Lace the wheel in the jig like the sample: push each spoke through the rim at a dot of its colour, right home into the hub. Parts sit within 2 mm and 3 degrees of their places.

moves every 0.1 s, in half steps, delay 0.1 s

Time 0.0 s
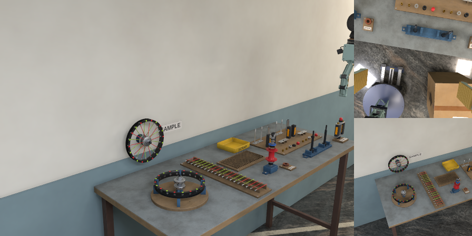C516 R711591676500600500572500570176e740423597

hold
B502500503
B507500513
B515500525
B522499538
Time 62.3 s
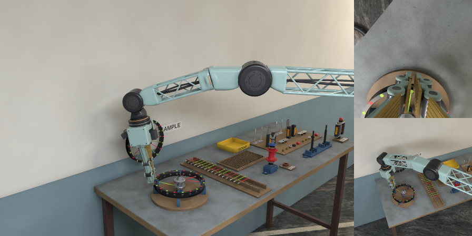C516 R471663592517599497519500598005e571555578

R503500501499500498510
R503500501500500500503
R501498502
R496482502501500502500
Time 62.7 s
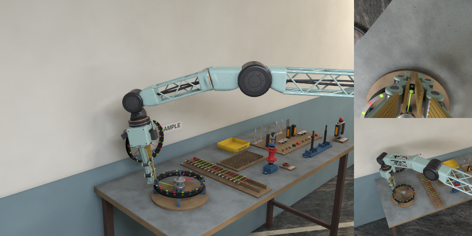C516 R471663593517599497519500598014e571555578

R495468503502502504500
R496456502501502506500
R504460498501500511500
R518474496503500510500
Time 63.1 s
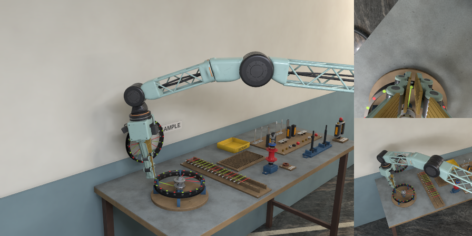C516 R470656593513599497520500598008e572546578

R532486493503500510500
R539498492503500510500
R551500491503500510500
R558502487501500511500
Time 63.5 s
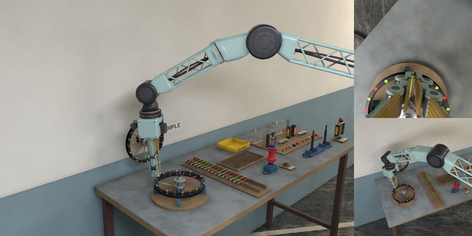C516 R477655592505600499520500598008e577521577

R544516490501500506500
R519528498502500504500
R500538500
R498536501499500498500
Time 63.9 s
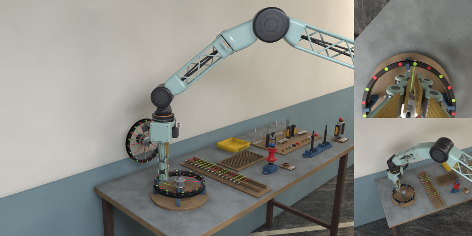C516 R484659590499600500520500598008e581506576

R498526501
R500516500
hold
R500500500500500500492
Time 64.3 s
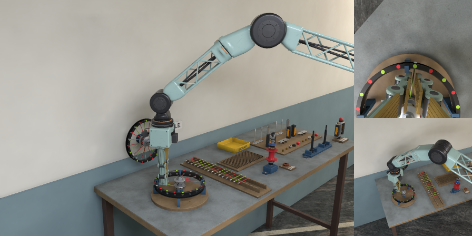C516 R484663590500600500520500598008e580511576

hold
hold
hold
hold
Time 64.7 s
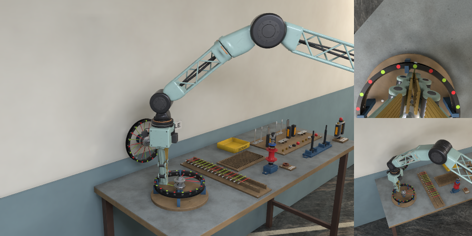C516 R484664590500600500520500598001e580511576

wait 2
R504500500
R506500499
R511502499
R510502497
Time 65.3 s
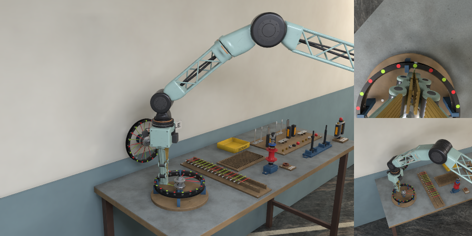C516 R485663590500600500519500598001e580510576

R506502499
hold
hold
R502500499500500500510
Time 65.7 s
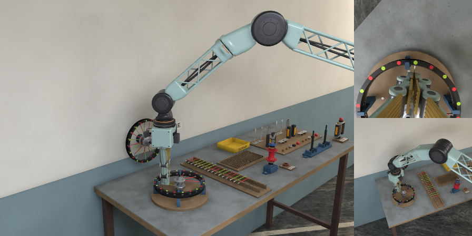C516 R486664590500600500520500598001e580510576

R500500500500500500503
hold
R498496501
R498492501
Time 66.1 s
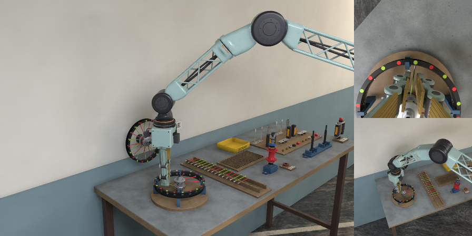C516 R486664590500600500519500598008e580510576

hold
hold
hold
hold
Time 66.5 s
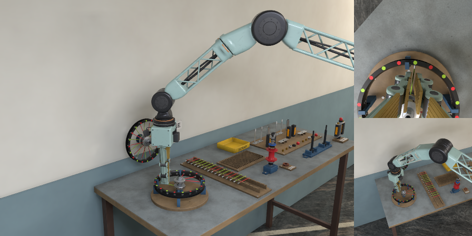C516 R486663590500600500519500598008e580509576

R500478500
R498454501
R498430505502496499500
R501424511502490499505
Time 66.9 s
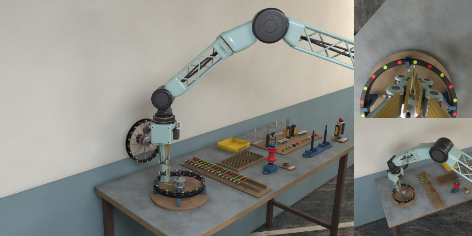C516 R486658590500600500519500598008e582506576

R525430515505478496500
R558446519505468493500
R595476517506460490500
R624500518506456490500
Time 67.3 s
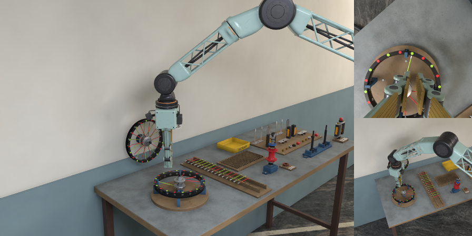C516 R491644593501600503504497600013e587493576

R638522514506452488497
R641538512505452487500
R638550511504452485500
R633556509501452484500
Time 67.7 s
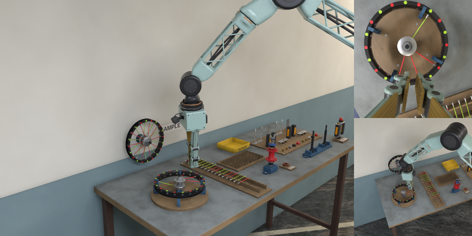C516 R519647596504600508470493595010e596478576

R624558509499454485500
R613558508498458486500
R597550507497470488500
R578542505497482490500
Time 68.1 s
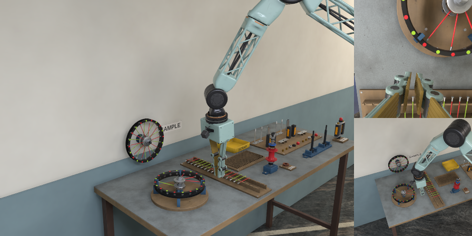C516 R546659598508599511439497579010e599474578

R557532503499492494500
R538522501
R520512499
hold
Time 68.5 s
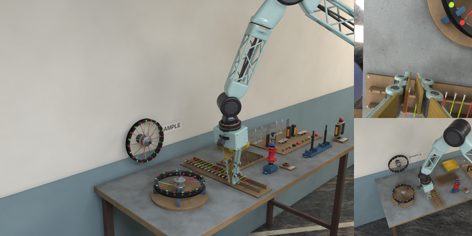C516 R559666599510599511432499573010e598475580

R500500500
hold
R501502502
R501512502
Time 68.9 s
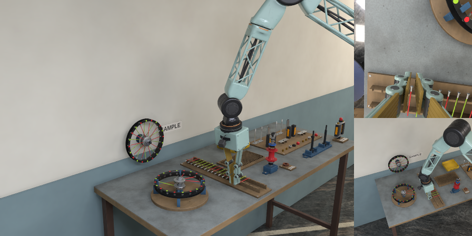C516 R560667599511599511432500573010e598476581

R502520504
R504522505
R507516505
R507510505
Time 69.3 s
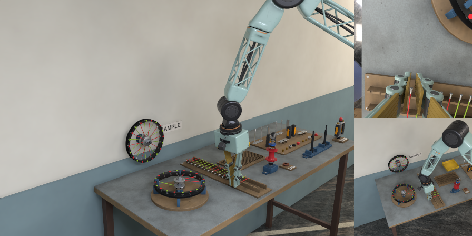C516 R561670599512599511432500573010e597478581

R505504506
R504500505
R504500503
R501500502
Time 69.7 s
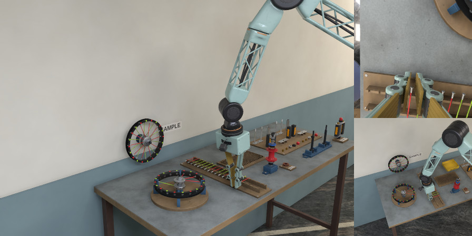C516 R562672600511599510432500573010e596479583

hold
R500500500500500500490
R500500500
hold
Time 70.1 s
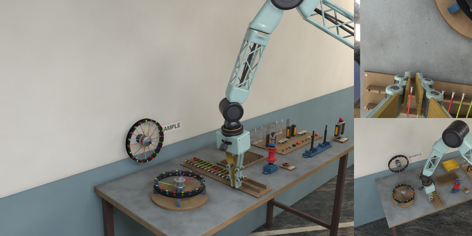C516 R562672601511599510432500573010e596479583

hold
hold
hold
R495498494
R488492488
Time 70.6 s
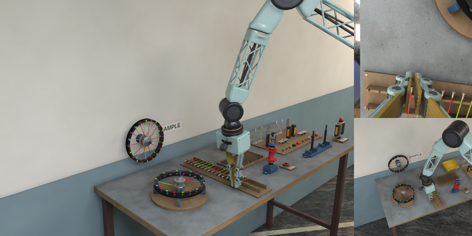C516 R562672601511599510432500573005e596479583

R479478479
R468464480502506499500
R448464503504522503500
R423474535505540506500
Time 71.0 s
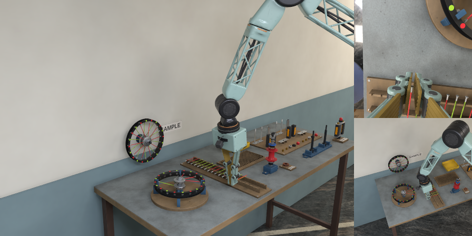C516 R556666597511599511435499576005e597477579

R406484563504560509500
R396488575506572513500
R392490584510576515500
R391492586510578515500
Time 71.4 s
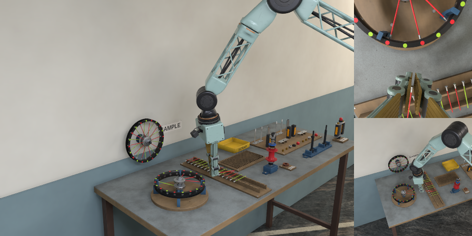C516 R536662610512599509477494597005e595482585

R389494587508578516500
R386496586506576517500
R387498579503576516500
R387498570502576517500
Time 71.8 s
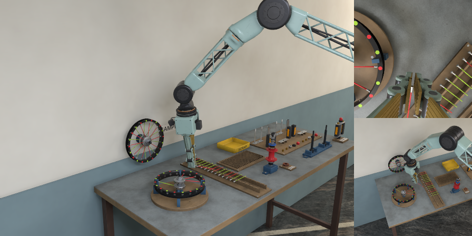C516 R512660628510599507535490593005e590496596

R393498554502574517500
R401498534501572515500
R411500510498566514500
R426502489497554512500
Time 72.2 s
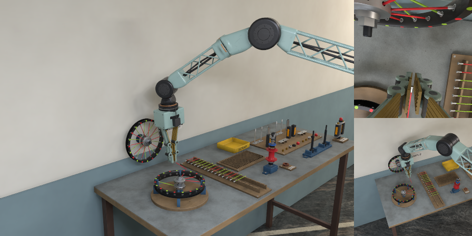C516 R490659638505600502579495561005e585515603

R447500477498534510500
R462500476499516507500
R481502485500506504500
hold
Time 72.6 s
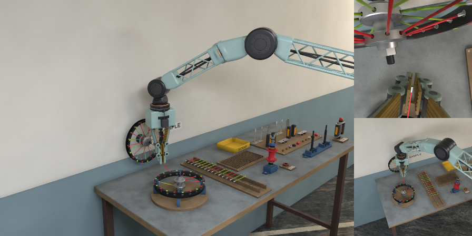C516 R480659634501600500591499542005e581524602

R500500500
hold
hold
R500500500
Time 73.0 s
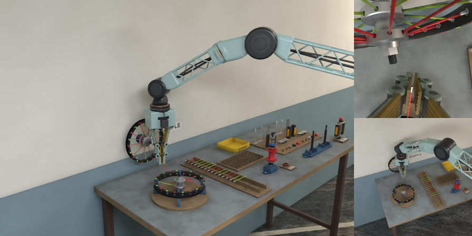C516 R479659634500600500591500541005e581524602

hold
R501500497
R504502494497500499500
R505504491495500498500
R506510486491500495500
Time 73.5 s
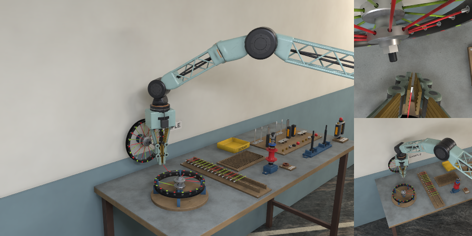C516 R480659633500600499591500541005e581524602

R509514478488500494500
R513516472486500494500
R517514465483500493500
R519514462480500492500
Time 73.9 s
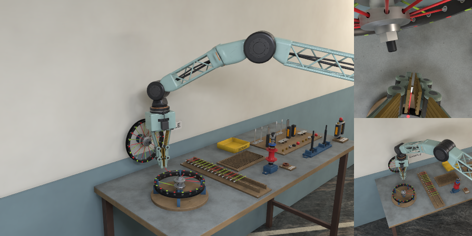C516 R482662628504599491591500541005e581528603

R519512462480500490500
R517506465480500492500
R514504469483500493500
R512502474486500494500
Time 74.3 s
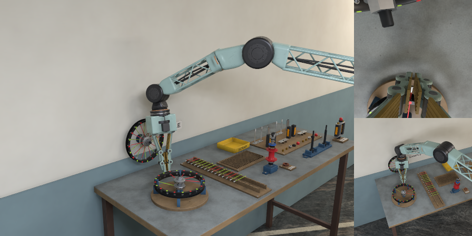C516 R486664620510597479591500541005e580533604

R507502481491500495500
R506502488494500496500
R505500491
R505500491497500499500
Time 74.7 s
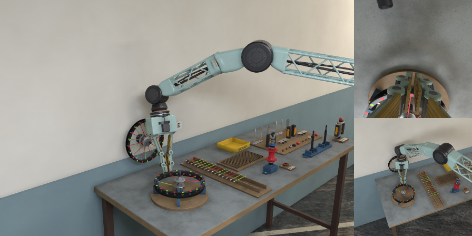C516 R487664616513595473591499541005e580537605

R505498491
R503498492
hold
hold
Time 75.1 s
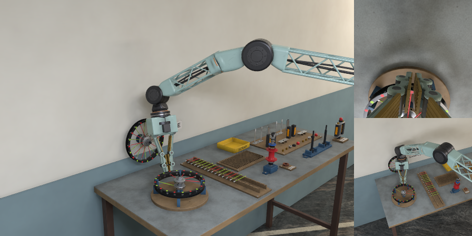C516 R488664614513595472591500541005e580536604

hold
R502498499500500500510
R502498499500500500504
hold
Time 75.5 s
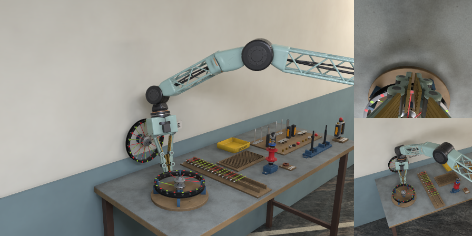C516 R488664614513595472591500541007e580535604

hold
R497500504
R494500510
R494502512
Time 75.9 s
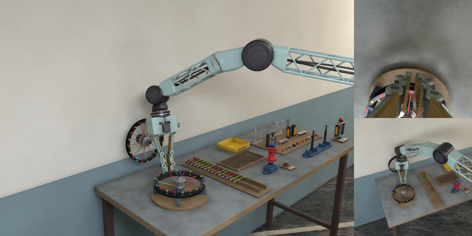C516 R488664615513595472591500542010e580536604

R497502508
R499502503
hold
R500502500500500500490
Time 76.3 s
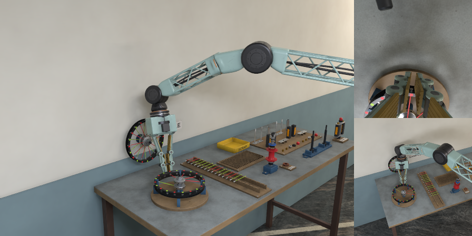C516 R487664616513595472591499541010e579538605

hold
hold
hold
R502500499
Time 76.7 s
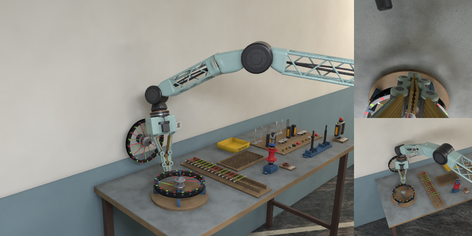C516 R487664616513595472591499541000e579538605

R504498494
R506498488
R504498489
R502498495
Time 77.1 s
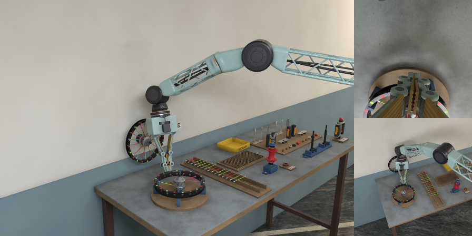C516 R488664615513595472591500541000e580536605

R501498497
hold
hold
R497492508
R497482517
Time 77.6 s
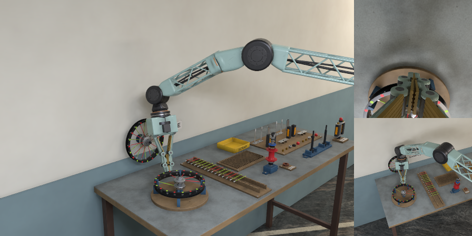C516 R488664614513595472591500541000e580535604

R519470522502494499500
R547460519504484498510
R572456512508464498500
R588464508511444495500
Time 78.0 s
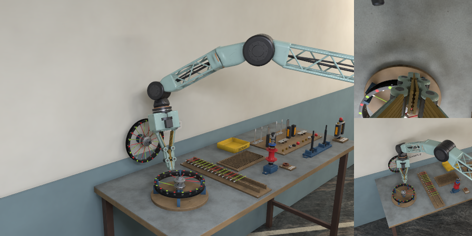C516 R492658618515595474589499546000e582528606

R599476499513430489500
R603486492512422488500
R604502481510416484500
R604514472509414482500
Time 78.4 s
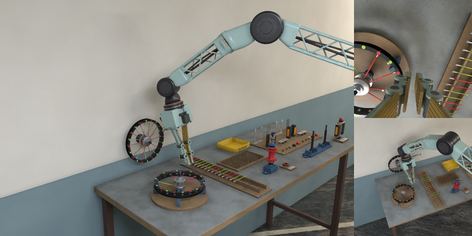C516 R513653618526596491557493582010e586507598

R602526462506412480500
R599528457502412477500
R593534457499412474500
R586538458496412473500
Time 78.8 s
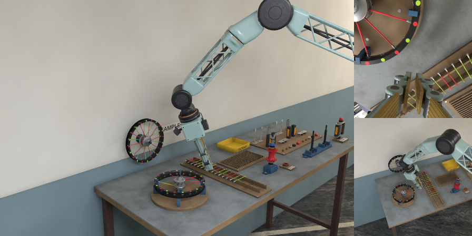C516 R535658611535593514495487599010e587495583

R576538463494420474500
R563536470493432477500
R546530480496458482500
R532522489497480490500
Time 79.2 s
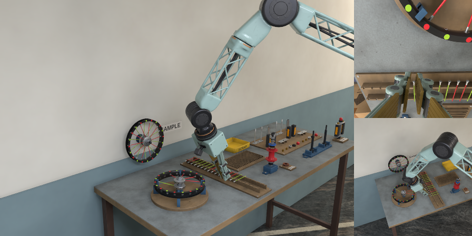C516 R551665603536588532439496579010e587493570

R515512495
R505504497
R499502498499500498500
R500500500
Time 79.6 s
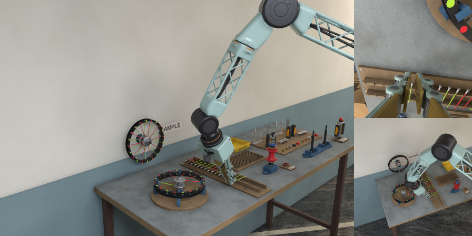C516 R556668602536587534432499573010e586494568

R500502500
R501510502
R504520503
R507522505
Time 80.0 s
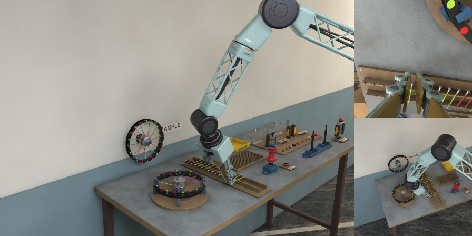C516 R556669602537587534432500573010e585495568

R507518505
R505510506500500500500
R505504506
R504500505
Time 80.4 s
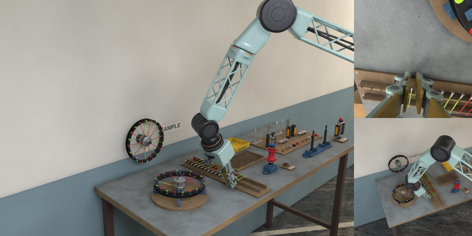C516 R557673603537586534432500573010e584498569

R504500503
hold
hold
R500500500500500500490
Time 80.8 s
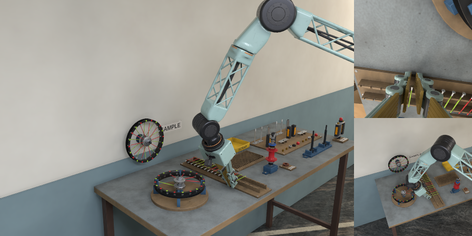C516 R558673604537587534432500573010e584497569

hold
hold
hold
hold
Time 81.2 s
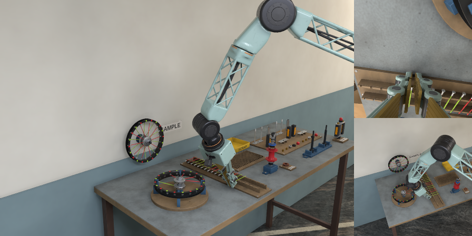C516 R558673604537587534432500573005e584497569

hold
R493496495
R486492489
R479478479500502500500
R474466475501506502500
R477464480498522505500
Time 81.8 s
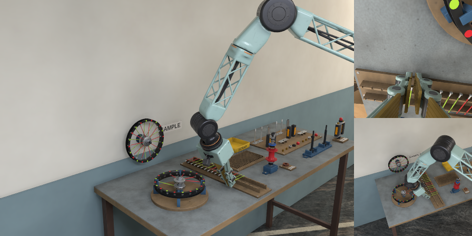C516 R555671602537587534432500574005e585497568

R484474490495542509500
R490484498492564515500
R494488501491578518500
R496490506493584517500
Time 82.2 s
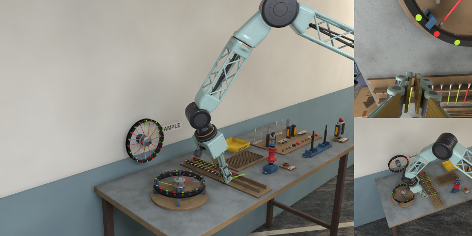C516 R551665598539590522456497590005e587493572

R497492508492586515500
R498494510493588512500
R499494512494590512500
R499496512495590509500
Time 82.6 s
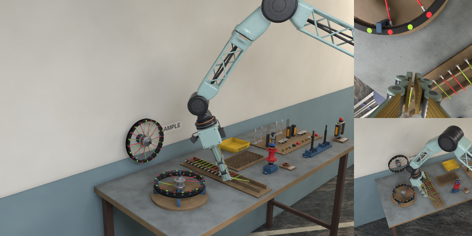C516 R550663600534594496518498598005e591489587

R502496513495590507500
R500496513495590504500
R501496515495590503500
R502498513496590502500
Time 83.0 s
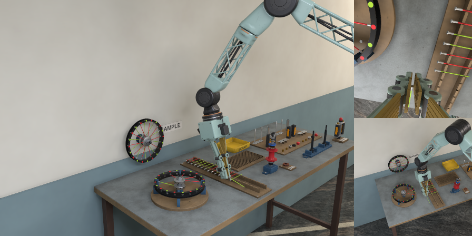C516 R550662602519595476575501566005e598485600

R502498513496590500500
R501496515496592497500
R501496515496592495500
R500496513493590495500
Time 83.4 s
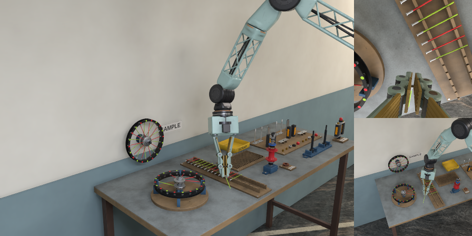C516 R550661604500594467600501504005e604479609

R499496512493588495500
R499496512492588493500
R500498509492588493500
R498496510492580493500
